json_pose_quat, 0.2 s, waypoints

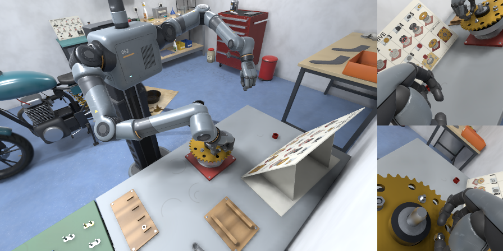R 618 -47 100, 0 0 -100, 31 95 0, 10, tips 15 28 108, 26 65 109, 6 44 75, -13 40 67. L 522 347 179, -1 -1 -100, -76 65 1, 8, tips 17 -29 108, 25 -63 109, 6 -44 75, -13 -40 67. Base. Camera 850 -484 668, -51 56 -66, 77 63 -6
{"right": {"position": [0.618, -0.047, 0.100], "rotation": [0.000, -0.156, -0.988, 0.002], "gripper": 0.010, "thumb": [0.015, 0.028, 0.108], "index": [0.026, 0.065, 0.109], "middle": [0.006, 0.044, 0.075], "ring": [-0.013, 0.040, 0.067]}, "left": {"position": [0.522, 0.347, 0.179], "rotation": [0.007, 0.419, -0.908, 0.000], "gripper": 0.008, "thumb": [0.017, -0.029, 0.108], "index": [0.025, -0.063, 0.109], "middle": [0.006, -0.044, 0.075], "ring": [-0.013, -0.040, 0.067]}, "base": [0.000, 0.000, 0.000]}

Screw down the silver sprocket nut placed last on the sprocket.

{"right": {"position": [0.619, -0.054, 0.101], "rotation": [0.000, -0.156, -0.988, 0.001], "gripper": 0.009, "thumb": [0.018, 0.028, 0.107], "ring": [-0.013, 0.040, 0.066]}, "left": {"position": [0.518, 0.348, 0.181], "rotation": [0.005, 0.419, -0.908, 0.001], "index": [0.025, -0.064, 0.109], "middle": [0.006, -0.044, 0.074], "ring": [-0.013, -0.040, 0.066]}, "base": [-0.001, 0.000, 0.001]}
